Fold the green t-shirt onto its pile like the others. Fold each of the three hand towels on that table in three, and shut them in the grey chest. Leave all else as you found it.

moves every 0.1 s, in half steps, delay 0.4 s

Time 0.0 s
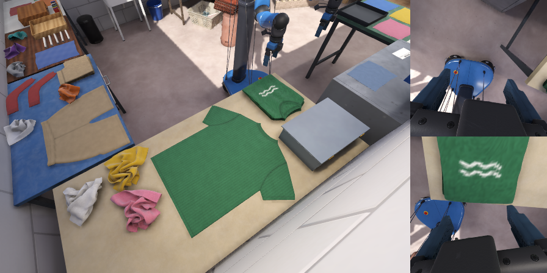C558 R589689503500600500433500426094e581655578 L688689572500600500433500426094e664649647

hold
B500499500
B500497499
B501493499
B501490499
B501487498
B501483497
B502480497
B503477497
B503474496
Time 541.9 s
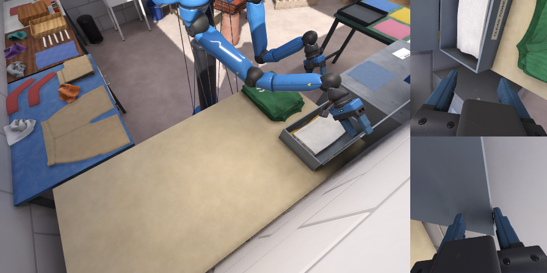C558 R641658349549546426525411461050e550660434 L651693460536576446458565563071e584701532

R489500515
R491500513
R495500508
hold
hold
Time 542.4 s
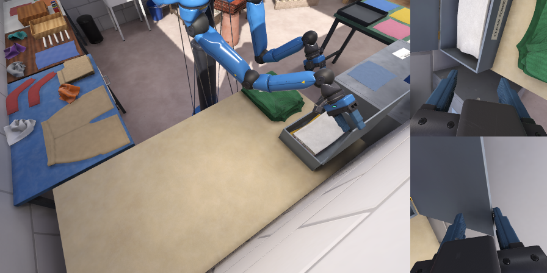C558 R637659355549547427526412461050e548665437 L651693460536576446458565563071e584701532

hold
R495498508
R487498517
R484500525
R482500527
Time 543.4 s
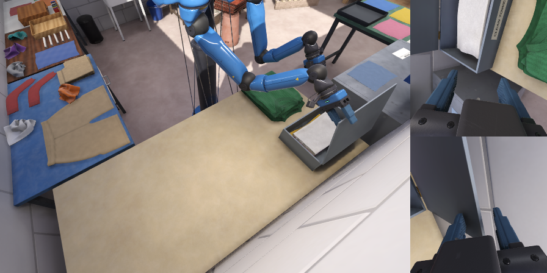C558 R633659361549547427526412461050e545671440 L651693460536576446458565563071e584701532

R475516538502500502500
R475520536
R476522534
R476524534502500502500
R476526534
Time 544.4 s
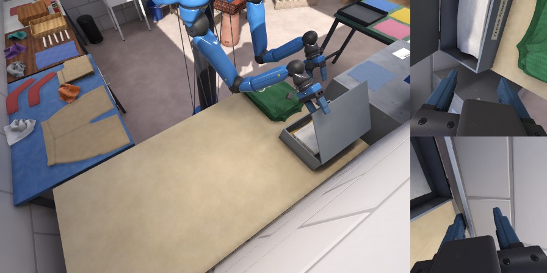C558 R619670382549550428528413458050e533688453 L651693460536576446458565563071e584701532

R482538525504500504500
R484540525504500502500
R484544525504500502500
R484546523504500504500
R484546523
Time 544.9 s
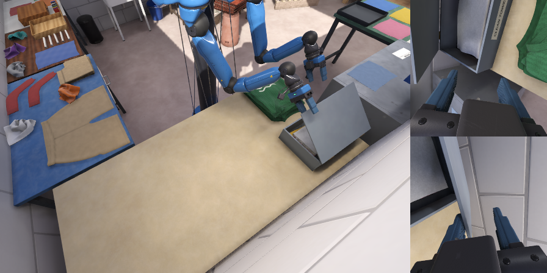C558 R614680390547553430529415456050e526694459 L651693460536576446458565563071e584701532

R486548521502500502500
R487550519504500504500
R489546517
R491542513502500502500
R491542511
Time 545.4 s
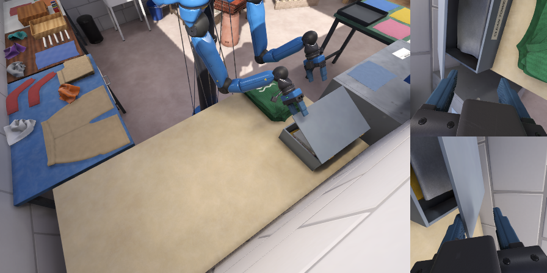C558 R609693397546556431531417453050e517699464 L651693460536576446458565563071e584701532

R493540511502500502500
R495536508
R496532506502500500500
R496528504502500500500
R498522504502500502500
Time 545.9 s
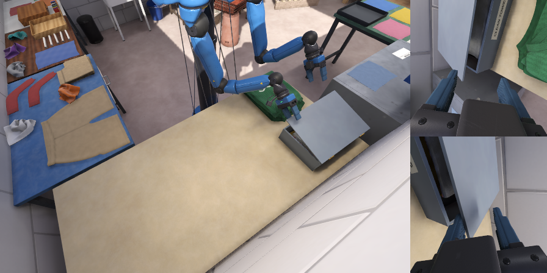C558 R607705400545559433533419451050e512701467 L651693460536576446458565563071e584701532

R498512502
hold
hold
hold
R500506500
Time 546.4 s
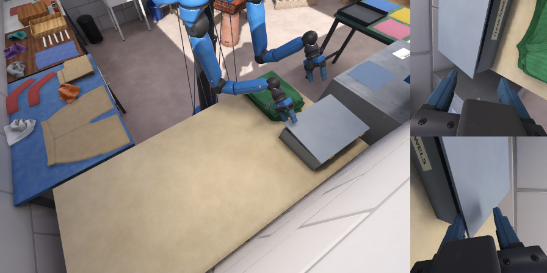C558 R606712401545560434533420450050e509702468 L651693460536576446458565563071e584701532

R500516500
R498518502
R498516502
R500516500
R500514500
R500510500
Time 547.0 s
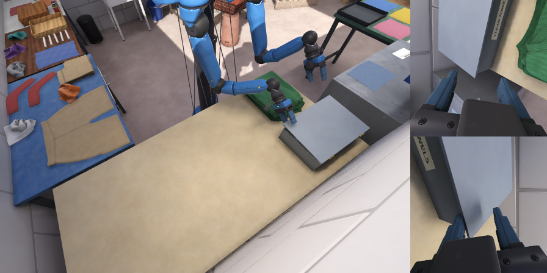C558 R606715401545560434533420450050e508702468 L651693460536576446458565563071e584701532

R500508500
R500508500
R500506500
R500504500
R500504500
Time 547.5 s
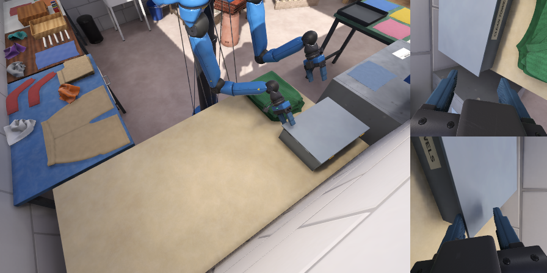C558 R606719402545560434533420450050e508703468 L651693460536576446458565563071e584701532

R500506500
R498506500
hold
hold
hold
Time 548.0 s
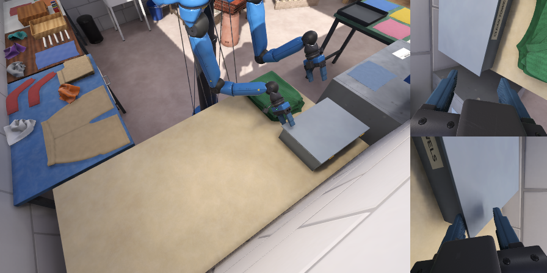C558 R606720402545560434533420450050e507703469 L651693460536576446458565563071e584701532

R496494506
R491490513
R487486519
R486482521
R486478523
R484474523500500500504
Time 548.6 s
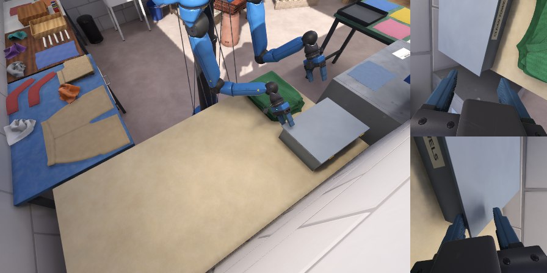C558 R605720402545560434533420450050e506703469 L651693460536576446458565563071e584701532

R485474519502500502500
R487474513502500502511
R485468513504500502500
R479462518504500504517
R475456520504500504500
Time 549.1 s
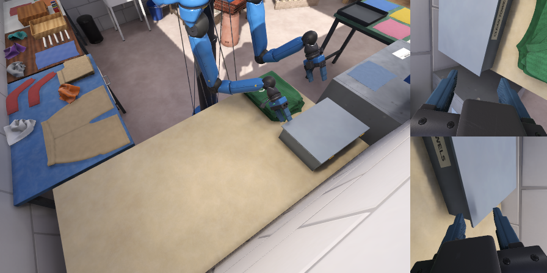C558 R602715408545560434533420450050e503704471 L651693460536576446458565563071e584701532

R473458520504500504506
R471460520506500504500
R472462522506500504505
R467462521506502504500
R467466519504502504503
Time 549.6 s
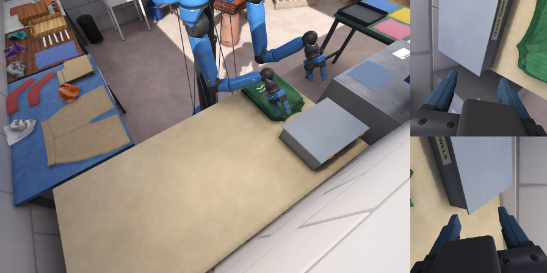C558 R597706412543564436535423447067e503704472 L651693460536576446458565563071e584701532

R471472516504500504500
R479480512
R488490505
hold
hold
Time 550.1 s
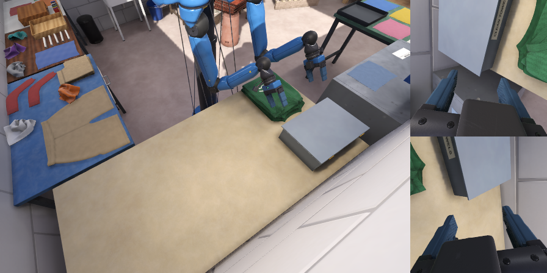C558 R588695418541568439538427443081e503704472 L651693460536576446458565563071e584701532

hold
hold
hold
hold
hold
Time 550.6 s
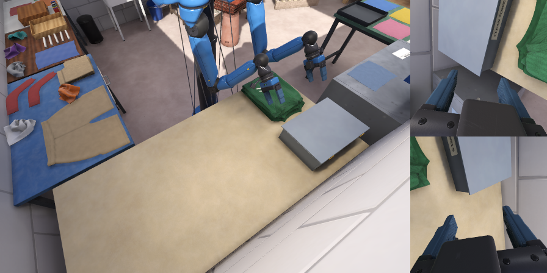C558 R585693420540569440538428442081e503704472 L651693460536576446458565563071e584701532

hold
hold
hold
hold
hold
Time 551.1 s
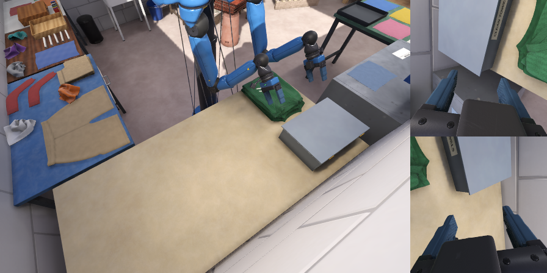C558 R585693420540569440538428442081e503704472 L651693460536576446458565563071e584701532

done
